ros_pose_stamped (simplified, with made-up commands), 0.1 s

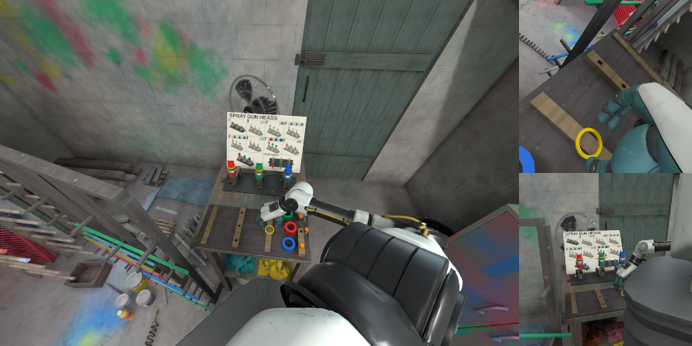R 308 -323 848, 1 0 -100, 60 80 0, 43, tips 15 18 124, 24 76 126, 7 76 125, -10 40 66, -21 39 60. Base. Head -40 45. Camera 52 -57 1538, 54 -45 -71, -64 -77 0
pose: {position: {x: 0.3083, y: -0.3229, z: 0.8480}, orientation: {x: 0.316, y: 0.949, z: 0.000, w: 0.004}}
gripper: {position: 0.0434}
thumb: {thumb_x: 0.0148, thumb_y: 0.0177, thumb_z: 0.1244}
index: {index_x: 0.0236, index_y: 0.0758, index_z: 0.1258}
middle: {middle_x: 0.0066, middle_y: 0.0764, middle_z: 0.1253}
ring: {ring_x: -0.0101, ring_y: 0.0402, ring_z: 0.0662}
little: {little_x: -0.0215, little_y: 0.0389, little_z: 0.0595}
base: {forward: 0.0000, left: 0.0000, turn_left: 0.000}
head: {pan: -0.693, tilt: 0.790}

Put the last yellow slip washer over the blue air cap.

pose: {position: {x: 0.3033, y: -0.3219, z: 0.8417}, orientation: {x: 0.313, y: 0.950, z: 0.000, w: 0.001}}
gripper: {position: 0.0432}
thumb: {thumb_x: 0.0149, thumb_y: 0.0175, thumb_z: 0.1244}
index: {index_x: 0.0236, index_y: 0.0759, index_z: 0.1258}
ring: {ring_x: -0.0102, ring_y: 0.0402, ring_z: 0.0663}
little: {little_x: -0.0212, little_y: 0.0389, little_z: 0.0597}
base: {forward: 0.0000, left: -0.0001, turn_left: 0.000}
